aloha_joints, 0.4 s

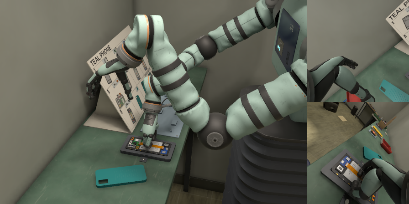R joints 53 18 -64 73 81 -65 -2, 444 35 14, -3 -15 -99, 24 96 -15, 7, tips 14 24 90, 16 50 87, 5 37 62. L joints 47 7 4 104 61 -145 67, 533 188 285, 0 0 -100, -100 0 0, 81, tips 13 10 103, 18 -89 104, 3 -90 105. Torso joints 356. Base. Camera 346 899 695, 9 -86 -51, -99 -11 1
[0.817, 0.123, 0.068, 1.821, 1.057, -2.526, 1.167, 1.00, 0.013, 0.010, 0.103, 0.018, -0.089, 0.104, 0.003, -0.090, 0.105, 0.923, 0.314, -1.113, 1.270, 1.408, -1.139, -0.029, 0.09, 0.014, 0.024, 0.090, 0.016, 0.050, 0.087, 0.005, 0.037, 0.062, 0.356, 0.000, 0.000, 0.000]

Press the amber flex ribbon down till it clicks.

[0.819, 0.122, 0.071, 1.822, 1.059, -2.531, 1.169, 1.00, 0.013, 0.010, 0.103, 0.018, -0.089, 0.104, 0.003, -0.090, 0.105, 0.936, 0.341, -1.119, 1.329, 1.389, -1.180, 0.072, 0.20, 0.014, 0.022, 0.090, 0.012, 0.067, 0.098, 0.005, 0.037, 0.061, 0.356, 0.000, 0.000, 0.000]
